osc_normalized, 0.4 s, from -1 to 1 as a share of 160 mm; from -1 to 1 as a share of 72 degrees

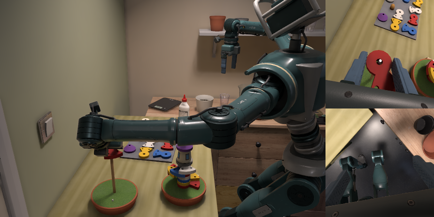R 361 -208 298, 0 0 -100, 0 -100 0, 110. L 391 586 218, 44 -64 -64, -83 -56 -1, 43. Base. Camera -192 1098 649, 55 -74 -38, -81 -59 -1

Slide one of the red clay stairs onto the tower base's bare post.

[0.000, 0.000, 0.000, 0.000, 0.000, 0.000, -1.00, 0.003, 0.001, -0.395, 0.000, 0.000, 0.000, 0.38, 0.000, 0.000, 0.000]
